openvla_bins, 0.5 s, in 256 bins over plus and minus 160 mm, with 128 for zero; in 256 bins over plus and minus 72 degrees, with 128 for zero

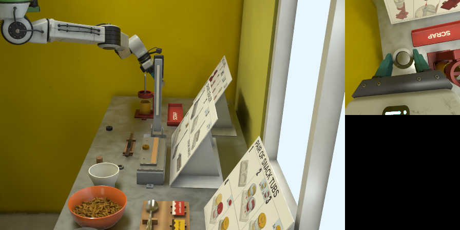R -67 -183 2189, 55 78 31, -1 38 -93, 55. Base. Camera 790, 2 -93 -38

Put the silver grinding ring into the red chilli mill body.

105 83 51 128 123 126 109 128 128 128
